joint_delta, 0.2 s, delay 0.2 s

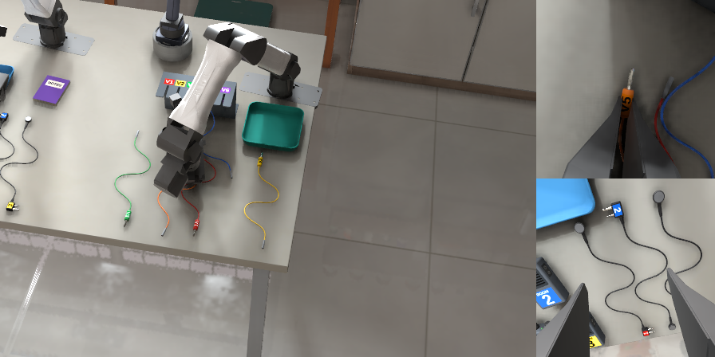R joints 0 26 72 83 89 -2, 399 -297 127, -1 2 -100, -3 100 2, 75. L joints 17 43 82 80 71 33, 327 138 14, -49 -18 -85, -35 94 0, 9. Camera 1633 581 1553, -63 -12 -77, -25 97 6

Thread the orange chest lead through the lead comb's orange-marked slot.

L501515467507493530491
